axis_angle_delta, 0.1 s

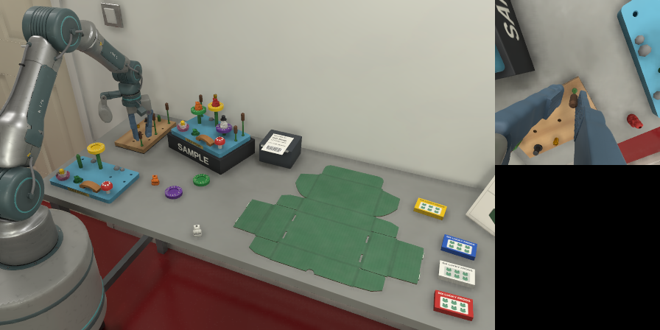R 612 108 63, 0 0 -100, -72 69 0, 24. Base. Camera -438 -874 901, 73 37 -57, 45 -89 -1

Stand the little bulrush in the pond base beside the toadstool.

position: 0.1 -0.1 0.0; rotation: -0.45 0.89 0.08 0.1; gripper: 0.0
base: 0.0 0.0 0.0
